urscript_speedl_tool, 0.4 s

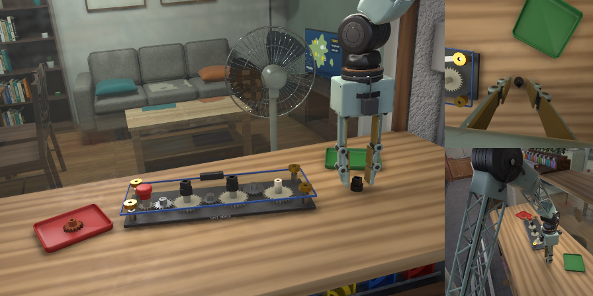R 299 453 924, 0 100 0, 100 0 7, 48. Base. Camera 495, -3 36 93, 100 7 0

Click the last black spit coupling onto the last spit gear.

speedl(in_tool([0.001, -0.001, 0.029, 0.00, 0.00, 0.00]), a=5)
rq_move(186)
set_base([0.000, 0.000, 0.000])
